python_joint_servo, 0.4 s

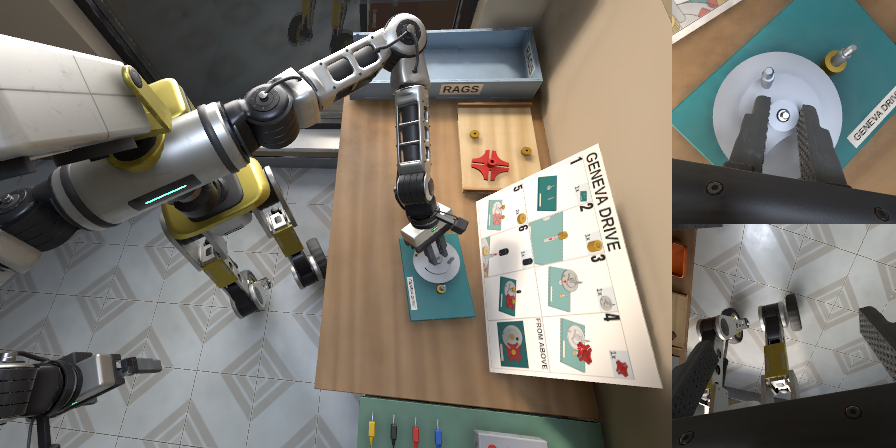R joints 104 59 -88 125 -76 97 -113, 344 -211 235, 0 0 -100, 0 -100 0, 110. L joints 87 102 -115 125 -133 44 53, 358 445 62, 52 11 -85, 21 -98 0, 22. Torso joints 408. Base. Camera 497 197 824, -39 8 -92, 42 90 -10
right.servo_j([1.818, 1.029, -1.543, 2.185, -1.327, 1.691, -1.968])
right.gripper.move(0.110)
left.servo_j([1.520, 1.787, -1.999, 2.173, -2.320, 0.775, 0.930])
left.gripper.move(0.022)
torso.move(0.408)
base.move(0.000, 0.000, 0.000)

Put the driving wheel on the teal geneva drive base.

left.servo_j([1.518, 1.790, -2.000, 2.173, -2.327, 0.765, 0.927])
left.gripper.move(0.035)
